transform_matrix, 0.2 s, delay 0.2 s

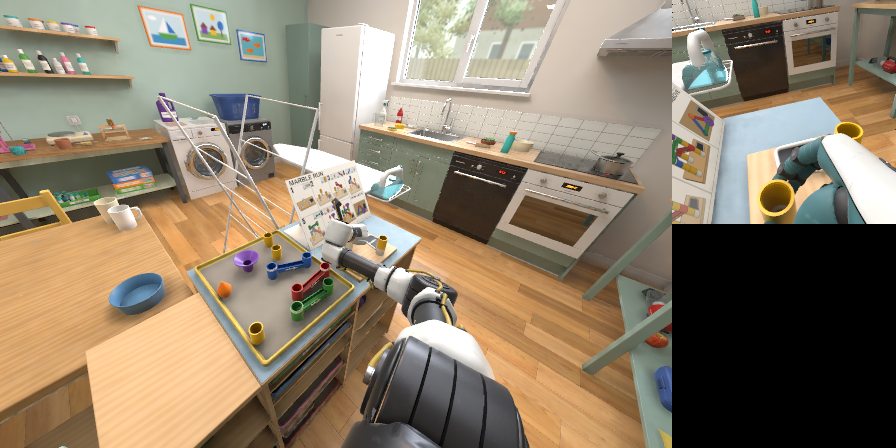R 390 -740 888, 52 -45 -73, -65 -76 1, 30, tips 15 24 124, 24 68 126, 6 69 125, -10 42 56, -22 42 51. Base. Head -57 31. Camera 74 -82 1419, 42 -72 -56, -84 -54 6
matrix: 0.558 -0.650 0.515 0.390 -0.470 -0.760 -0.449 -0.740 0.683 0.008 -0.730 0.888; gripper: 0.030; thumb: 0.015 0.024 0.124; index: 0.024 0.068 0.126; middle: 0.006 0.069 0.125; ring: -0.010 0.042 0.056; little: -0.022 0.042 0.051
base: 0.000 0.000 0.000
head: -1.001 0.549

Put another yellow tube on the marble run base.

matrix: 0.558 -0.650 0.515 0.390 -0.470 -0.760 -0.449 -0.739 0.684 0.008 -0.730 0.883; gripper: 0.015; thumb: 0.016 0.034 0.122; index: 0.023 0.063 0.124; middle: 0.006 0.063 0.124; ring: -0.011 0.042 0.056; little: -0.021 0.042 0.051
